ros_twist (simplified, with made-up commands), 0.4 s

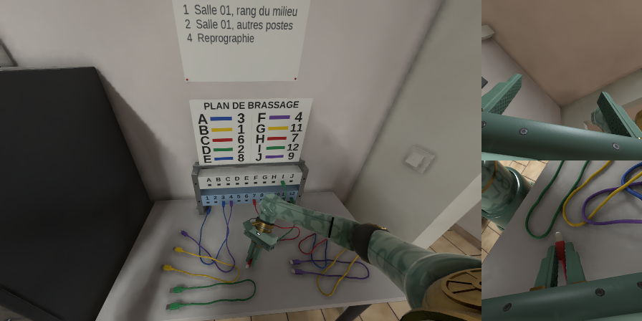R 382 -201 853, -31 52 -80, 91 40 -10, 12. L 219 349 1301, 0 -14 99, -90 -44 -6, 110. Base. Head -25 32. Camera 125 -38 1468, 77 -36 -53, -42 -91 0

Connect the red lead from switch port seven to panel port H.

right_twist: {linear: {x: 0.037, y: -0.030, z: 0.133}, angular: {x: 0.02, y: -0.03, z: -0.03}}
right_gripper: {position: 0.000}
left_twist: {linear: {x: 0.000, y: 0.000, z: 0.000}, angular: {x: 0.00, y: 0.00, z: 0.00}}
left_gripper: {position: 0.110}
cmd_vel: {linear: {x: 0.000, y: 0.000}, angular: {z: 0.000}}
head: {pan: 0.00, tilt: 0.00}
